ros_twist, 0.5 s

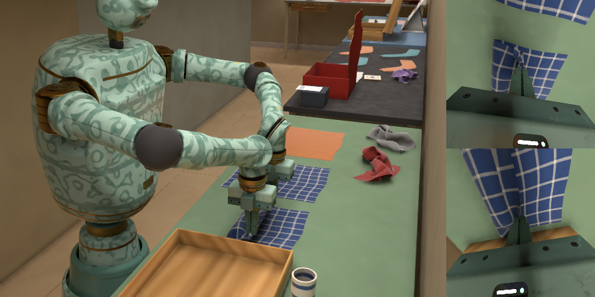R 493 -91 847, 0 1 -100, 100 0 0, 2. L 498 79 848, 0 0 -100, 100 -3 0, 2. Base. Camera 807 -1144 1512, -32 87 -38, 94 35 0

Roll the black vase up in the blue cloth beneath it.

right_twist: {linear: {x: 0.001, y: 0.000, z: -0.001}, angular: {x: 0.00, y: 0.00, z: 0.00}}
right_gripper: {position: 0.000}
left_twist: {linear: {x: 0.000, y: 0.000, z: 0.000}, angular: {x: 0.00, y: 0.00, z: 0.00}}
left_gripper: {position: 0.000}
cmd_vel: {linear: {x: 0.000, y: 0.000}, angular: {z: 0.000}}
